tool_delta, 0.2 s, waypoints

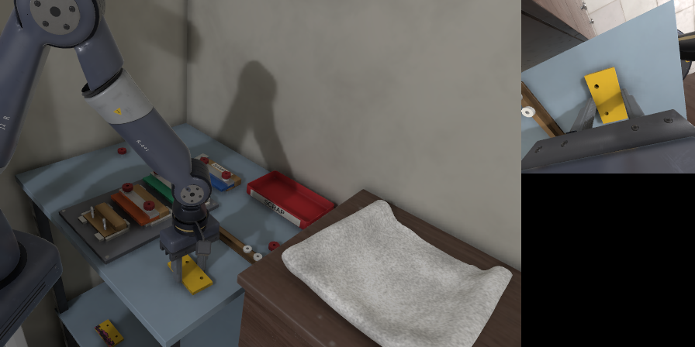R -83 635 603, 0 100 0, -76 0 -66, 48. Camera 652, 6 53 84, 99 -10 0

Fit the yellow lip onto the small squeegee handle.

R475510457499500500490
